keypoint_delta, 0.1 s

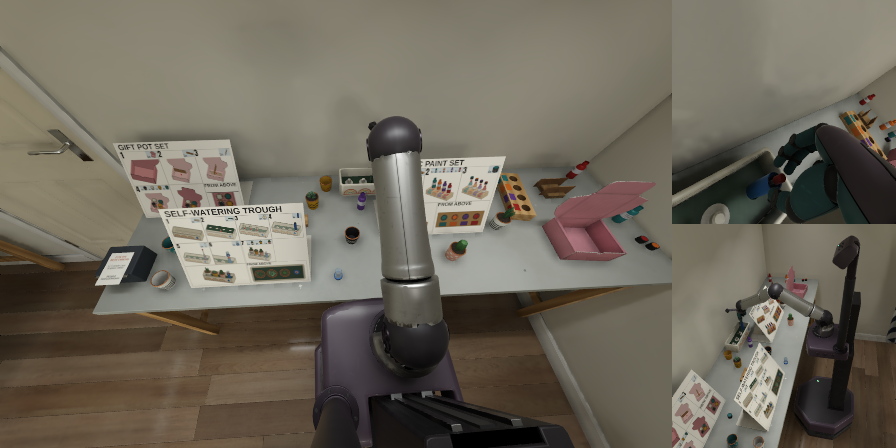R 253 660 724, 0 100 2, 83 -1 55, 23, tips 15 29 125, 24 67 125, 6 67 125, -10 41 62, -22 40 55. Base. Camera 1589, 0 84 55, 100 0 0

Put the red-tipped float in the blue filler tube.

R500500500504500502496500497t500500500i499499500m500499500r500500502l500500502 B500500500
